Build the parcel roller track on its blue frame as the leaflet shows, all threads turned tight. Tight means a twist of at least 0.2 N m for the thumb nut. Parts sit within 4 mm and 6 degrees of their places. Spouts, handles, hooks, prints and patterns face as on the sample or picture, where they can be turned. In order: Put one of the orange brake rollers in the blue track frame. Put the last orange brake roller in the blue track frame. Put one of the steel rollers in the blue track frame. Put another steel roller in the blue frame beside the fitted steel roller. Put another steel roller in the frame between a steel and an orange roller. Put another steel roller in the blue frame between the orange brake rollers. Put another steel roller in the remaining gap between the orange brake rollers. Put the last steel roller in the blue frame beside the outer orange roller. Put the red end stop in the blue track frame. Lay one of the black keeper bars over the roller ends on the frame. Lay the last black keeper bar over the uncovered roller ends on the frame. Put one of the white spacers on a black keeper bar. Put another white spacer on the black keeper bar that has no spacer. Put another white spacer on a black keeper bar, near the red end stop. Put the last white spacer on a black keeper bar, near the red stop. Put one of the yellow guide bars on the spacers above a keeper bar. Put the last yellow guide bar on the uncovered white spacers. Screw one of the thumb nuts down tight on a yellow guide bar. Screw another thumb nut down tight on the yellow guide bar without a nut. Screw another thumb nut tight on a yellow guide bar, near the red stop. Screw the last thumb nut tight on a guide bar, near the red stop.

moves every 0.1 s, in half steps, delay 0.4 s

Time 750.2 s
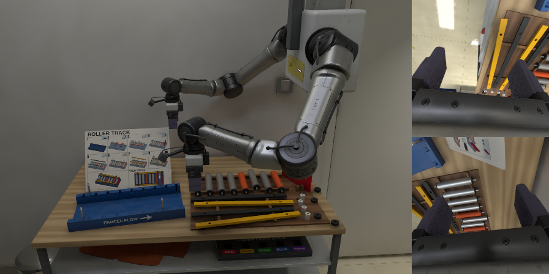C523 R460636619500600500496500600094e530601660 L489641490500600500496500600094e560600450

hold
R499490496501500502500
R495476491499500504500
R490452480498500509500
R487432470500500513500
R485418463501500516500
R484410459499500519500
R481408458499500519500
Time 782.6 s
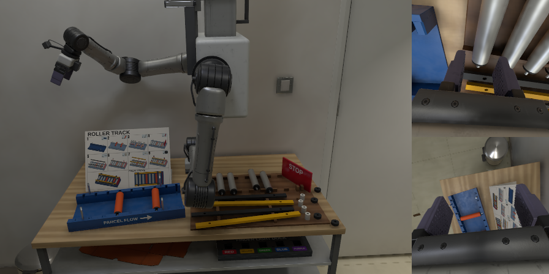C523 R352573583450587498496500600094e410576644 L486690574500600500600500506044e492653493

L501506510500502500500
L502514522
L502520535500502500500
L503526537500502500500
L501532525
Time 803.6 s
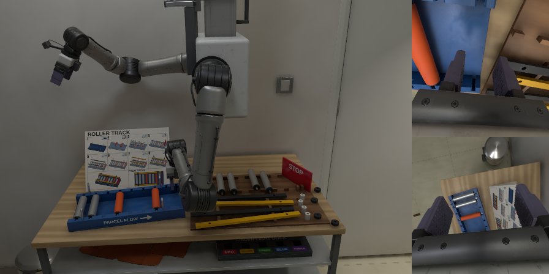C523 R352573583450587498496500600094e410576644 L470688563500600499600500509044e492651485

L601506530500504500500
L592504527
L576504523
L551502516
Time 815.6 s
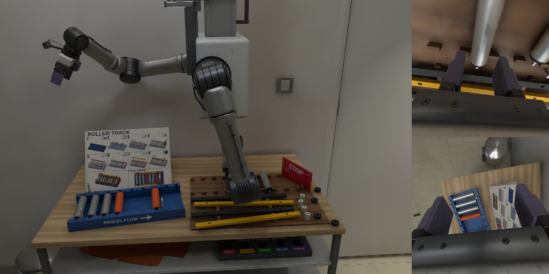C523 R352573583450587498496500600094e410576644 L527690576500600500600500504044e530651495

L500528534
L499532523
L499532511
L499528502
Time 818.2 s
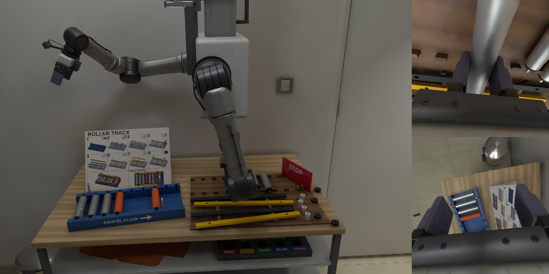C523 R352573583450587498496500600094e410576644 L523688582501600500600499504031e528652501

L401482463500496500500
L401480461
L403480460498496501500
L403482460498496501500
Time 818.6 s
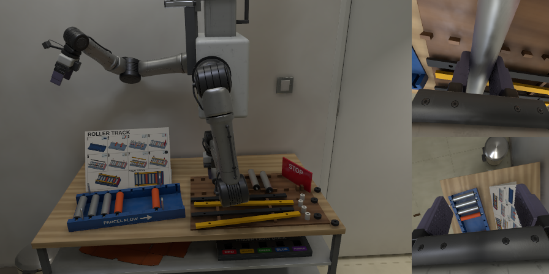C523 R352573583450587498496500600094e410576644 L503683574500600500600499507031e519653496

L401482463501496502500
L401482461501496502500
L400484459500496500500
L401488461500496500500
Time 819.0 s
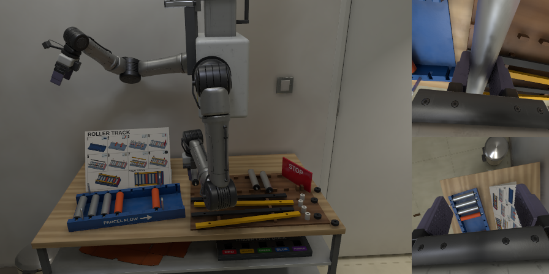C523 R352573583450587498496500600094e410576644 L482679566501600500600499509031e507653491

L403492462
L410498464500498500500
L426500470500496500500
L441504476
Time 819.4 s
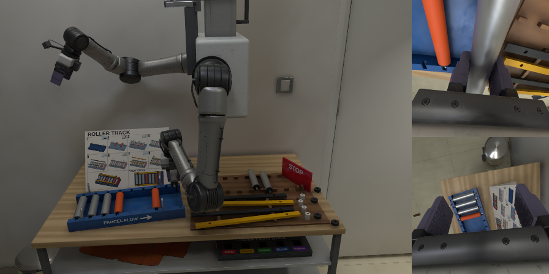C523 R352573583450587498496500600094e410576644 L460675557501600500599499512031e495652487

L436510475
L424516470501498502500
L422518469501496502500
L431516472
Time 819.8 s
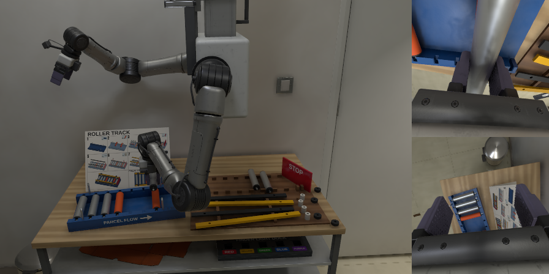C523 R352573583450587498496500600094e410576644 L441675550501600500599499514031e485650484

L455510482500498500500
L476504488
L491502497
L496500499
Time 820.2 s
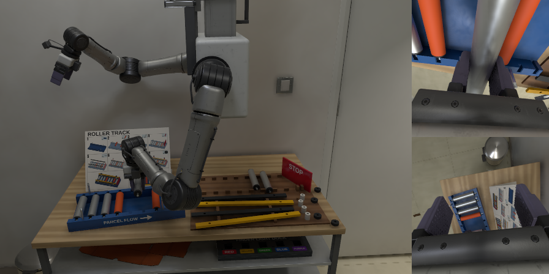C523 R352573583450587498496500600094e410576644 L426678544500600500599500516031e477647482

hold
hold
hold
hold
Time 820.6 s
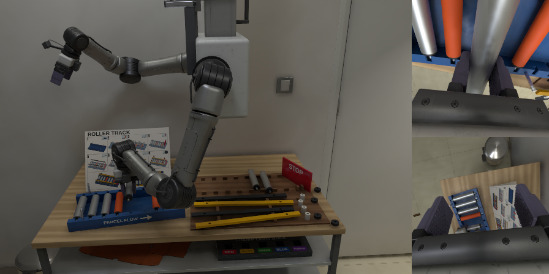C523 R352573583450587498496500600094e410576644 L419680541501600500599499517031e474645481

L501514504
L500532508
L499546511
L497552511
L498546509
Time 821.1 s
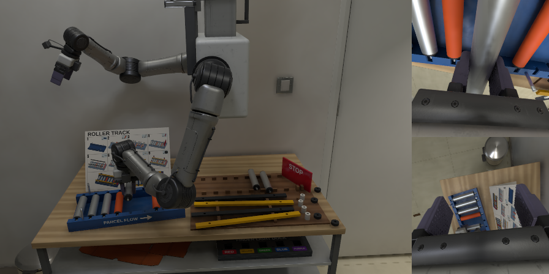C523 R352573583450587498496500600094e410576644 L419680541500600500599500517031e474645481

L499534504
L500528500
L499528498
L500526500
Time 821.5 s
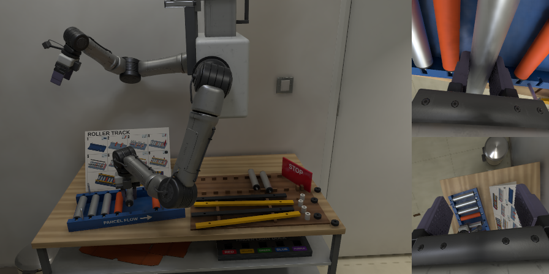C523 R352573583450587498496500600094e410576644 L419689543501600500599499517031e475646484

L500522500
L500514500
L500504500
hold
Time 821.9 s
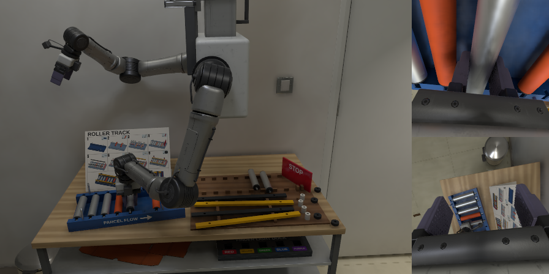C523 R352573583450587498496500600094e410576644 L419696543501600500599500517031e475647485

hold
L500500500498500501510
hold
hold
hold
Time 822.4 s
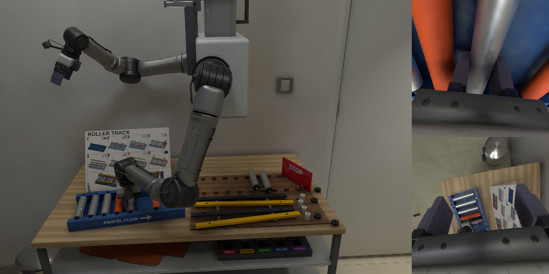C523 R352573583450587498496500600094e410576644 L419699543500600500599500517031e476647485

hold
hold
L500488500
L500472500
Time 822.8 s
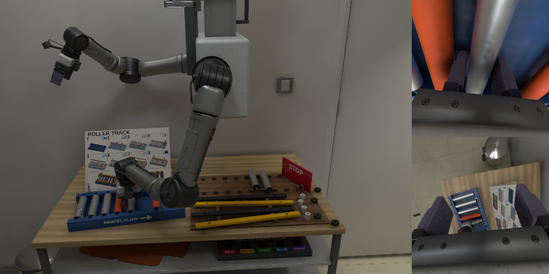C523 R352573583450587498496500600094e410576644 L419699543500600499599500517041e476647486

L502454501
L507440502
L525446507
L550468514
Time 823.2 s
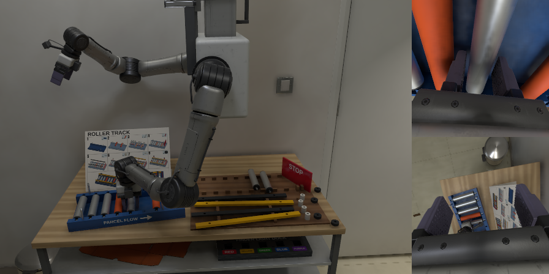C523 R352573583450587498496500600094e410576644 L419698543500600499599500517041e476647485

L578490523500502500500
L595500530
L603504532502504499500
L605504531
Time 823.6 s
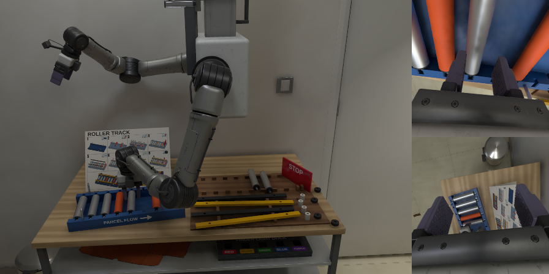C523 R352573583450587498496500600094e410576644 L422686544500600499599500517041e475647484

L603504532499502498503
L603504532499504498500
L604504534500504500500
L605504531
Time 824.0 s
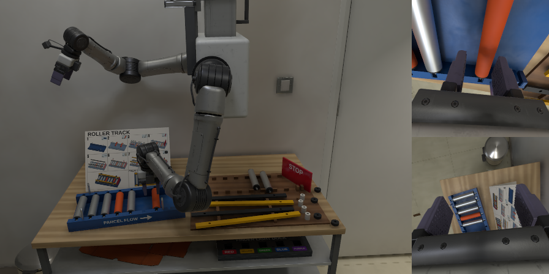C523 R352573583450587498496500600094e410576644 L443686551500600500599500515041e486650483

L603504532500502500500
L603504532500504500500
L603504532
L605504531500504500500
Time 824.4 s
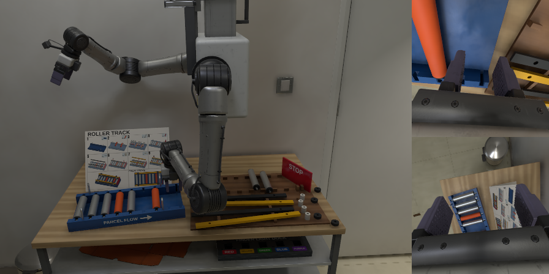C523 R352573583450587498496500600094e410576644 L466687558500600499599500513044e499652485

L603504532
L603504532
L603504532501504498500
L603504532
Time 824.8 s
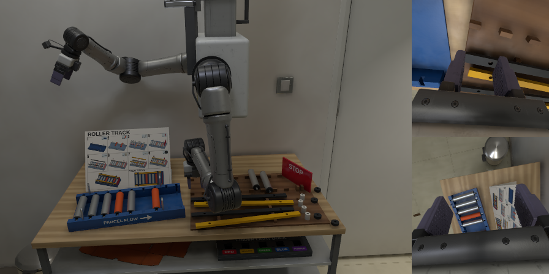C523 R352573583450587498496500600094e410576644 L488688565500600499599501511044e512652487

L603504532500504500500
L606502533
L605502531500502500500
L603504530500502500500
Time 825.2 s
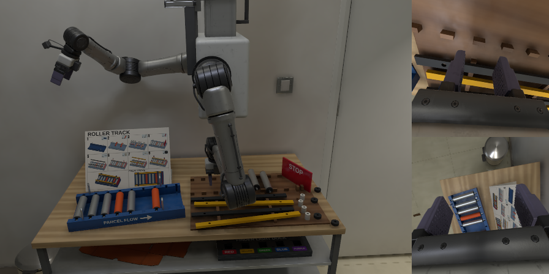C523 R352573583450587498496500600094e410576644 L511689572500600500600500508044e525651491

L598504529500504500500
L590502528
L569502523501502498500
L546502513
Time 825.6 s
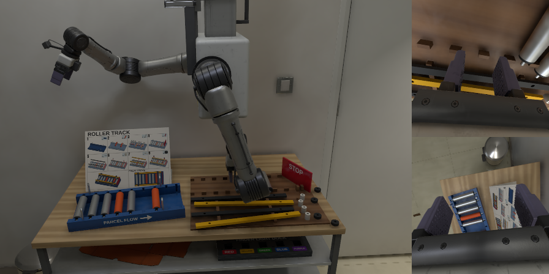C523 R352573583450587498496500600094e410576644 L534689578500600499600500506044e537649496

L523500506
L509500502500500500500
hold
L500500500
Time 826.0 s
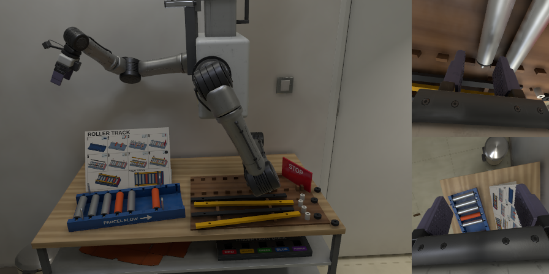C523 R352573583450587498496500600094e410576644 L550690584500600500600500504044e546645502

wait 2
L499506511
L499514523
L498522534
L498528536
